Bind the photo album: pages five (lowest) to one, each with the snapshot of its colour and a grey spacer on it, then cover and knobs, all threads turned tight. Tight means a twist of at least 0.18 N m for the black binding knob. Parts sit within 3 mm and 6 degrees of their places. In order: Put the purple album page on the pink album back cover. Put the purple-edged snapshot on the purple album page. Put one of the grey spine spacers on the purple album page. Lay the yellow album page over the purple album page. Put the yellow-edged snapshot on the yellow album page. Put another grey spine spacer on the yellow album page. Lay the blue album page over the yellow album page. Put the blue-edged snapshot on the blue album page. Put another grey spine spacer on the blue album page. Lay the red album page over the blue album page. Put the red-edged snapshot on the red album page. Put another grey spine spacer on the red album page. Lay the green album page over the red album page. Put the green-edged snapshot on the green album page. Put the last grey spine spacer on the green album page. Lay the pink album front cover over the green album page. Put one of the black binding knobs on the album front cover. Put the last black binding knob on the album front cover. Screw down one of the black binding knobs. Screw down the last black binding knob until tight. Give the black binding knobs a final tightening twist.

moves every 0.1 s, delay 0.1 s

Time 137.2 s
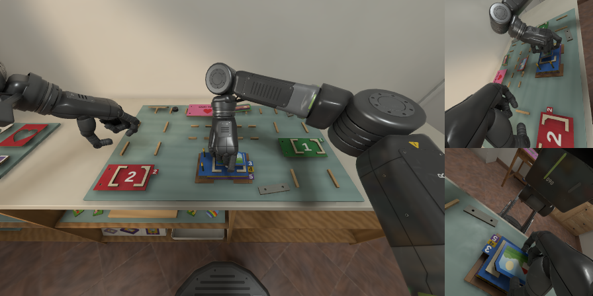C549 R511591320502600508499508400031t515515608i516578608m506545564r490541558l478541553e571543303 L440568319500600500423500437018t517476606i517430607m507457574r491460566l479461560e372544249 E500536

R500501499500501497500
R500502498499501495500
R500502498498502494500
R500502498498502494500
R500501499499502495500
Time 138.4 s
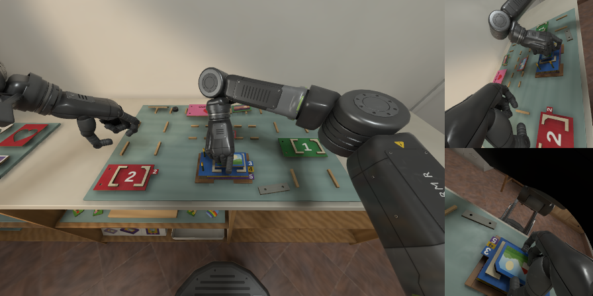C549 R511593320513599505497506400031t515515608i516578608m506545564r490541558l478541553e567543303 L440568319500600500423500436018t517476606i517430607m507457574r491460566l479461560e372544249 E500536

R501505498
R501505499
R500503500
R499501501
R499500501500500500500
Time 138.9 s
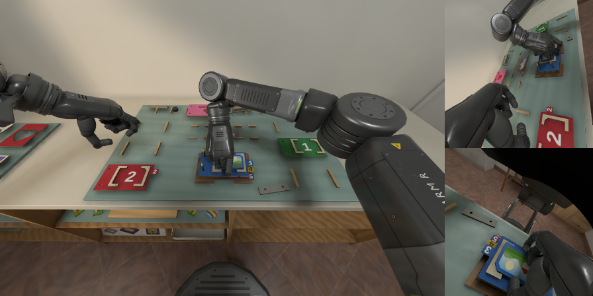C549 R511595320513599505497506400031t515515608i516578608m506545564r490541558l478541553e567544303 L440568319500600500423500436018t517476606i517430607m507457574r491460566l479461560e372544249 E500536

R500501500
R501501499500500501500
R501501499500500502500
R501500499
R501500498
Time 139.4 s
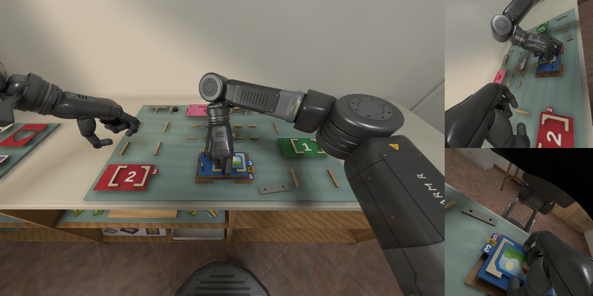C549 R510596320511599505497505400031t515515608i516578608m506545564r490541558l478541553e566545303 L440568319500600500423500436018t517476606i517430607m507457574r491460566l479461560e372544249 E500536

R501500498500500501500
hold
hold
hold
R501499499t500503499i500497500r500501500
R501498499t500501500i500499500
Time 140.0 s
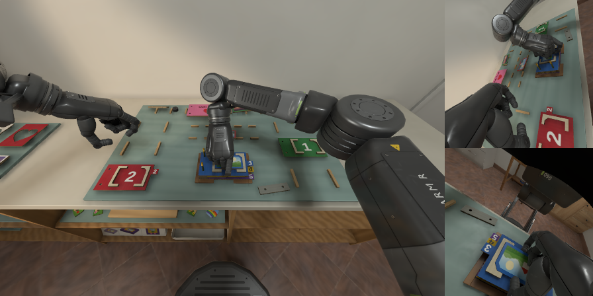C549 R510596320511599505497506400031t515515608i516578608m506545564r490541558l478541553e567545303 L440568319500600500423500436018t517476606i517430607m507457574r491460566l479461560e372544249 E500536

Rt500499501i500500501r500499500
R501497499t500498502i500501502r500499500
R501496499t499498502i499502504
R501496499t499497504i499503504
R501497499t500495507i500505507m500499504r500500503l500499502
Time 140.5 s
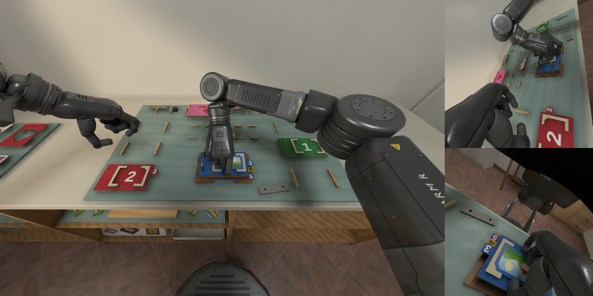C549 R510595320511599505497505400035t515513610i515581612m506545564r490541558l478541553e567545303 L440568319500600500423500436018t517476606i517430607m507457574r491460566l479461560e372544249 E500536

R501498499i500505506m500500506r500499504l501498503
Ri500506505m500500506l501498503
Ri500507504m500499505r500500502l501498503
Rm500499504r500500502l500500502
R502500499i500508502l500500502
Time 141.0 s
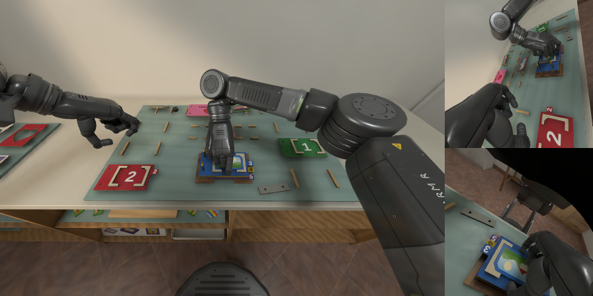C549 R510594320510599504497505400039t515508617i515581618m506544572r491540562l479538556e567545303 L440568319500600500423500436018t517476606i517430607m507457574r491460566l479461560e372544249 E500536

R502496499i500509501r500500502
R504489497t500505492i500499492r500500503l500501502
R508483493501499501500t501512489i501488488e509486498
R517483486500497502500t501511491i501487490e521479495
R530490477498494503500t501509496i501490496e535484493
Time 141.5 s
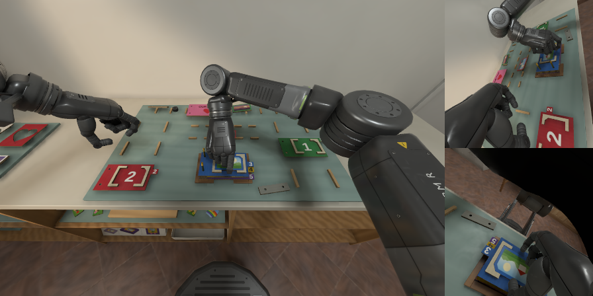C549 R511590319510599505497505400032t516515610i516580612m506543574r491540566l479539559e568542303 L440568319500600500423500436018t517476606i517430607m507457574r491460566l479461560e372544249 E500536

R540497469497492504500t500501499i500499499e547494490
R545501466497491505500t500503499i500498499m500500499r499500499l500500499e552502487
R542504468497492505500t500501500i500497500m500500501r499500500l500499500e547505486
R535509473497493504500t501502500m500500501
R526513479497495503500t501500500i500499500
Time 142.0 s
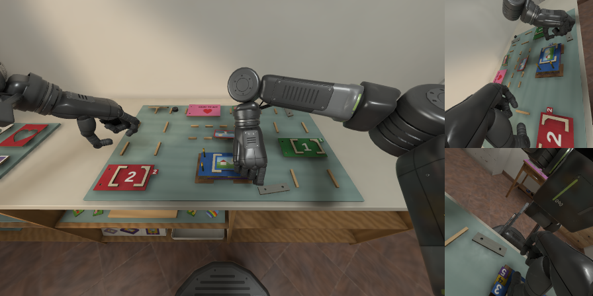C549 R529590305502600502510502401018t516523606i517570607m506543574r490540566l478539559e593540297 L440568319500600500423500437018t517476606i517430607m507457574r491460566l479461560e372544249 E500536

R517513487498496502500t501504500i501497499m500500498r500500499l501501499
R510509492t500499500i500499500m500500499r501500500l501500500
Rt500502499i501496499m500500499r500500499l500500499
Rt500500501i500501501m500500501r500500501l500500501
Rt500500501
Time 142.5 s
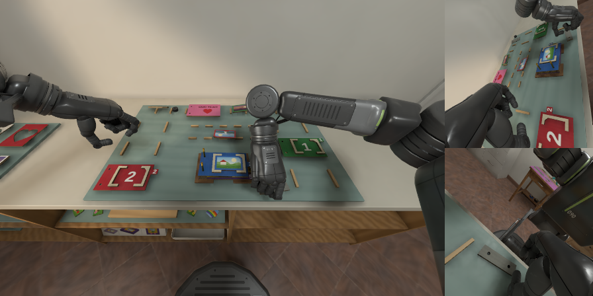C549 R535594300500600500515500401015t517525605i518567607m506543573r490540565l479539559e598543295 L440568319500600500423500436018t517476606i517430607m507457574r491460566l479461560e372544249 E500536

R501500500
R501501500
R501507499
R501513499
R501518499
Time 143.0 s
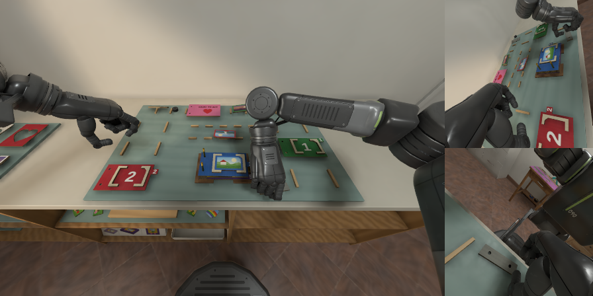C549 R535596300500600500514500401016t517525607i517569608m506543574r490540566l479539560e598543295 L440568319500600500423500436018t517476606i517430607m507457574r491460566l479461560e372544249 E500536

R501519499
R500516499e499506501
R500511499
R501506500
R501502499
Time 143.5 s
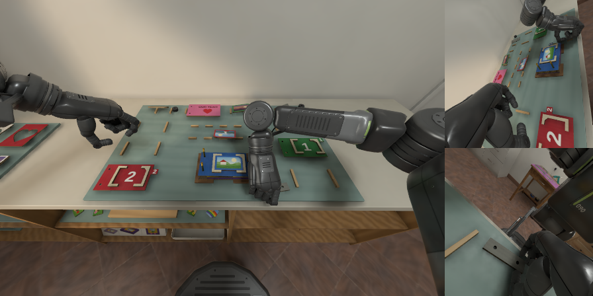C549 R535604300500600500515500401016t517525607i517569608m506543574r490540566l479539560e597547295 L440568319500600500423500437018t517476606i517430607m507457574r491460566l479461560e372544249 E500536

hold
Rt500503500i500497500
Rt500505500i500495500
hold
Ri501495500
Rt500498499i500499499
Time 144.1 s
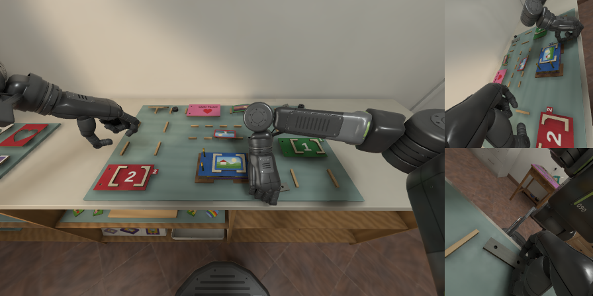C549 R535604300500600500515500401011t517529607i517565608m506543574r490540566l479539560e597547295 L440568319500600500423500436018t517476606i517430607m507457574r491460566l479461560e372544249 E500536

Rt500501498i500497498m500500499r500500498l500500498
Rt501504498i501496498m500500497r500500497l501500497
Rr500500497
Rt501505499i501495499m500500497r500500497l501501497
Rm500500497r500500497
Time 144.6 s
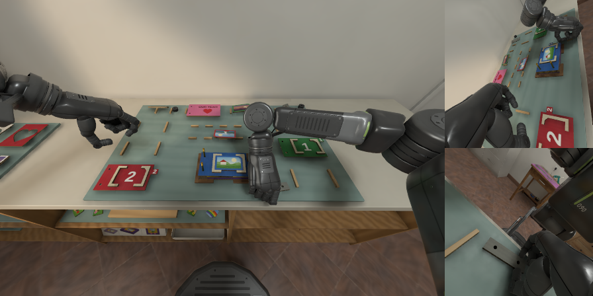C549 R535604300500600500514500401010t518529606i518564607m506543572r490540564l479539557e597547295 L440568319500600500423500436018t517476606i517430607m507457574r491460566l479461560e372544249 E500536

Ri500494498m500500497r500500497l500500498
Rt500505498m500500497r500500497l500500498
hold
Rm500500497r500501497l500501498
R501498500
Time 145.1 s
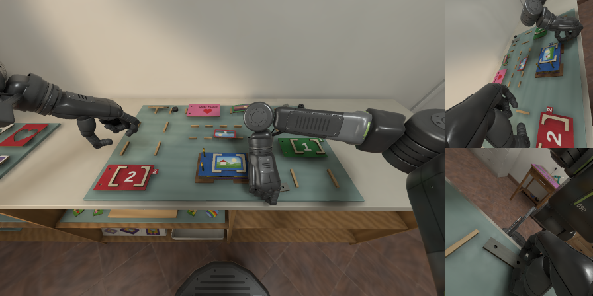C549 R535604300500600500515500401010t518529606i518564608m506543567r490540559l479540554e597547295 L440568319500600500423500436018t517476606i517430607m507457574r491460566l479461560e372544249 E500536

R501494499m500500497l500501498
R501489499m500501498r500501499
R501486499
R497483501500504500500
R491478505500510500500m500501499r499501499l500501499
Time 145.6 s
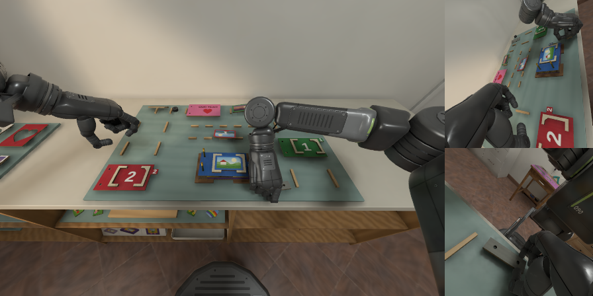C549 R535600300500600500514500401010t518529607i518564608m506544563r490541557l478541551e598546295 L440568319500600500423500436018t517476606i517430607m507457574r491460566l479461560e372544249 E500536

R484476510500519500500e494487502
R477478515500527500500e493487502
R472483517500533500500e491490503
R469485519501535500500
R468487519501536500500
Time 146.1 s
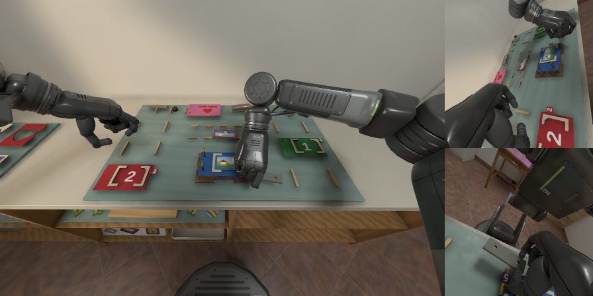C549 R525590307501600500475500403011t518529607i518564608m506545563r490542556l478542551e595541296 L440568319500600500423500436018t517476606i517430607m507457574r491460566l479461560e372544249 E500536

R468488519501536501500
R468489520500537501500e495492501
R469489520500537501500e495489500
R468490520500537500500e494488500
R468490519501536500500e493487500
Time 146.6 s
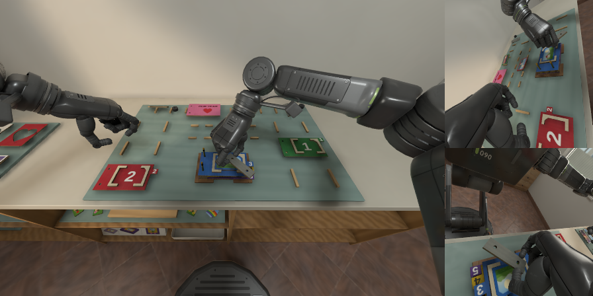C549 R508585318501600500421500439011t518529607i518564608m506545563r490542556l478542551e591536296 L440568319500600500423500436018t517476606i517430607m507457574r491460566l479461560e372544249 E500536

R468493519501536500500e493485499
R470494519501536501500e491483499
R473496516501532501500e489482499
R477498514501527500500
R483501510501520500500
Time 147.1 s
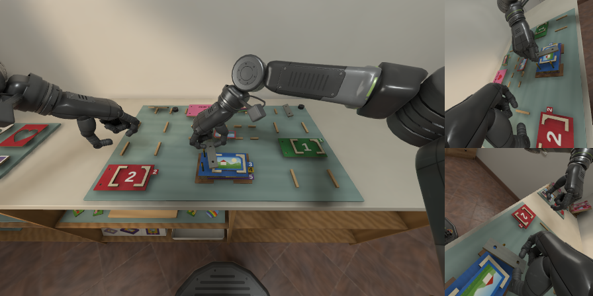C549 R495582326500600499401500486011t518529607i518564608m506545563r490542556l478542551e587530296 L440568319500600500423500436018t517476606i517430607m507457574r491460566l479461560e372544249 E500536

R490504506501513500500
R496506502
R499503500501502501500
hold
hold
